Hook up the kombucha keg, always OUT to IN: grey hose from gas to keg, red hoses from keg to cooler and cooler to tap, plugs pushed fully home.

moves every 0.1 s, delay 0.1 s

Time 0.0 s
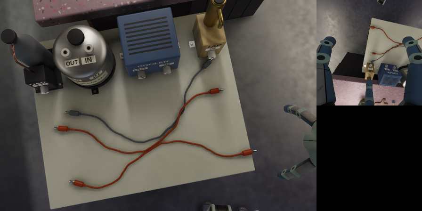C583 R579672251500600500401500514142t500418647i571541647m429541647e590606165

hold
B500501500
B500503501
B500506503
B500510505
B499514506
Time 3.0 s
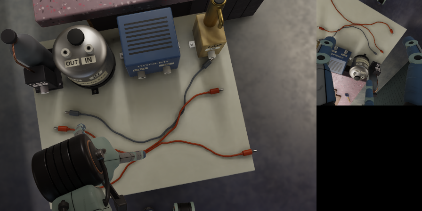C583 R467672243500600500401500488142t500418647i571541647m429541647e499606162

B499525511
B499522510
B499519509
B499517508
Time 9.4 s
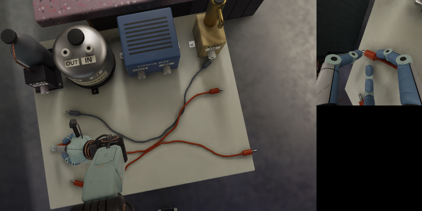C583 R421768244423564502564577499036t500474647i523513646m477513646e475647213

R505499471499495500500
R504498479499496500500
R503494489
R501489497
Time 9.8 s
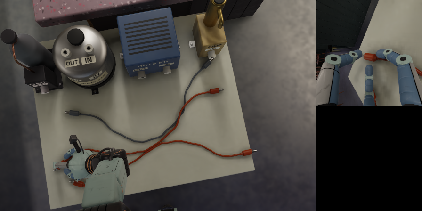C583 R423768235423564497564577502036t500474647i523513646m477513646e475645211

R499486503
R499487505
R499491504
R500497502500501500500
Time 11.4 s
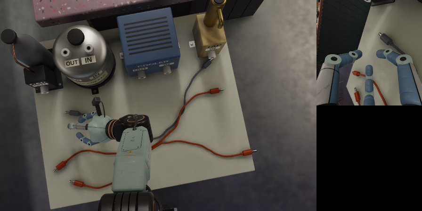C583 R437760269417555508554584493036t500474647i523513646m477513646e488653217

R505505523502502502500
R501505514
R499503506501500500500
R499501501501500500500
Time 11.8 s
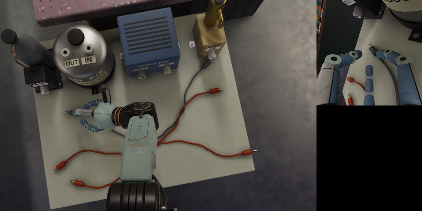C583 R438762276416553510552585493036t500474647i523513646m477513646e489658220

R500500500
hold
hold
R498501500
R496502500
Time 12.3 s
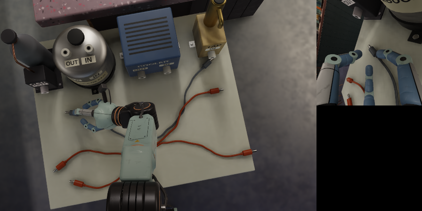C583 R438762276416553511552585494036t500474647i523513646m477513646e489658220

R495503500
R495504501
R495504501500501500500
R496503500
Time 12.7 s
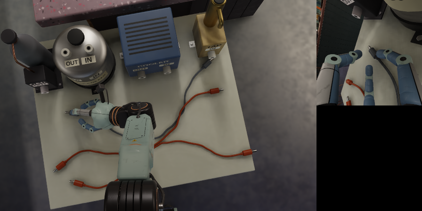C583 R436764277416553511552585494036t500474647i523513646m477513646e487659220

R496502500
R495503501
R495503501
R495503500
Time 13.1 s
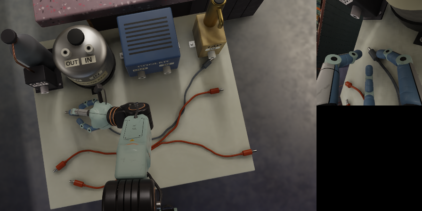C583 R434765277416553511552585494036t500474647i523513646m477513646e486660221

R495503500500501500500
R495503500
R495503500
R497504501
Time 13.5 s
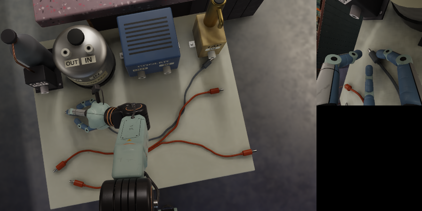C583 R432766277416553512552585493036t500474647i523513646m477513646e485661221

R499505502
R499505502
R498505501
R498504499
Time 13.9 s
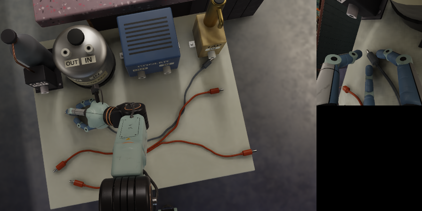C583 R431769278416553512552585493036t500474647i523513646m477513646e485663222

R497504498
R497505498
R496506499
R501499501i500503501m499503501
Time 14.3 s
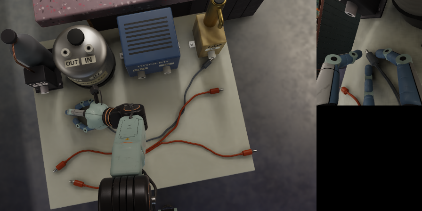C583 R430770277416553512552585493033t500474647i522510646m478509646e484664222

hold
Ri500504501m499504501
Rm500502501
hold
Ri500502500
R500503500t500505500i495498500m505498500
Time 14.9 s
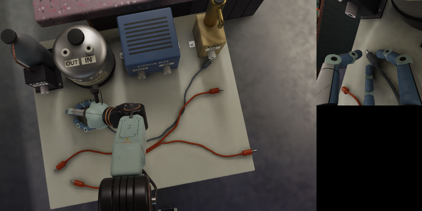C583 R430769277416553512552585493035t500474647i522512647m478512647e484663222

R500506500
R500507500t500505500m505498500
R499506500t500505500i495500500m505499500
R499505500t500505500i495501501m505501501
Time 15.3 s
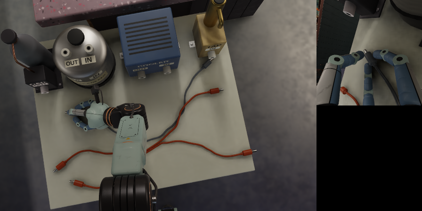C583 R431771277416553512552585493022t500480647i518506646m483506646e484665222

R499505500t500505500i495501501m505501501
R499505500499500500500t500505500i498503501m503503501
Rt500505500i500505500m501504500
Rt500503499i495503499m506502499
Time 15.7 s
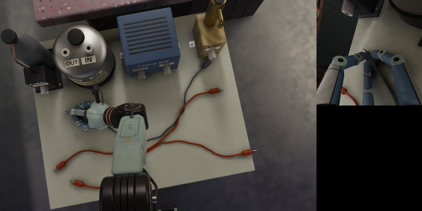C583 R431771277416553512552585493016t500485648i516504646m485504647e484665223

Rt500505497i490500497m510500496
Rt500507496i488499496m512498495
hold
hold
R499498499500500500500t500510495i485498493m515497493
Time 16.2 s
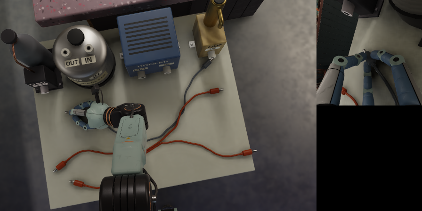C583 R431771278416553512552585493014t500485647i515503646m485503646e484665223

R499492499t500511494i484497492m517496492
R498482499500503501500i484495492m517494492
R498475497499506503500t500508496i483494491m517494491
R496478494494512506500
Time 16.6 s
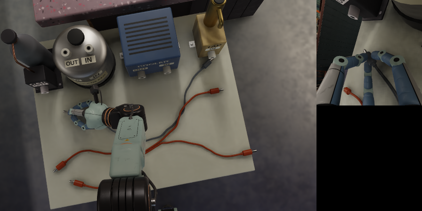C583 R430764277416551516550586490012t500488645i514505646m486504646e484659220

R494486492490518509500
R492491491488521510500
R491494491488522509500
R491497490488522508500
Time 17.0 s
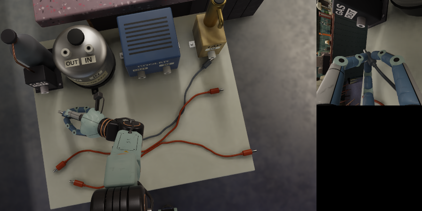C583 R427760274416545530534588467012t500488645i515505646m486504646e483654218

R490499489488522508500
R488499489489522507500
R487500490489521506500m518494491
R487501490490521506500
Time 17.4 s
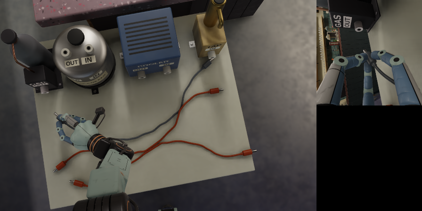C583 R422759270426543551507581442012t500488645i515504646m486504646e474649214

R486501491491521505500
R486501493492522505500m517494491
R486501495493522505500
R486502499495521505500i482495491
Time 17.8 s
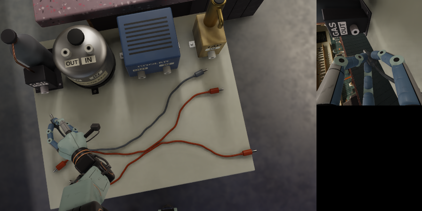C583 R416760267441545568480573435012t500488645i515504646m486504646e462647209

R485502505497519505500t500507497
R485502513499516505500
R488502519501512504500
R492501519502507503500
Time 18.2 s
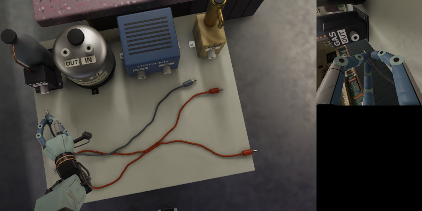C583 R411760271454543578462570439012t500488646i515504646m486504646e454648206

R496500513502502502500
R499499507
R500499502501500500500
R500500500
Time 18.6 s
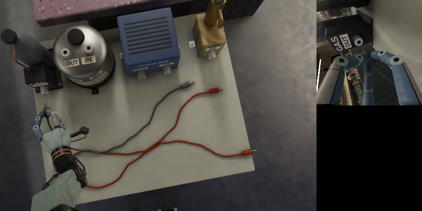C583 R410760276456540581458570442012t500488646i515504646m486504646e452651207

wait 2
Rm518494491
hold
R500500501
R500499506499499500500i482496491
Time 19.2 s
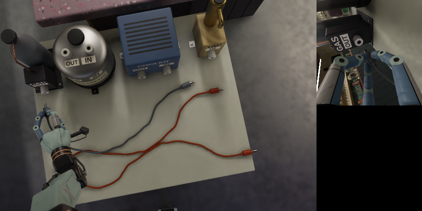C583 R410760276456540581458570443012t500488646i515504646m486504646e452652207

R501497512497497499500
R501496515497497499500m517495491
R501496514497497500500
R500498512t500506497
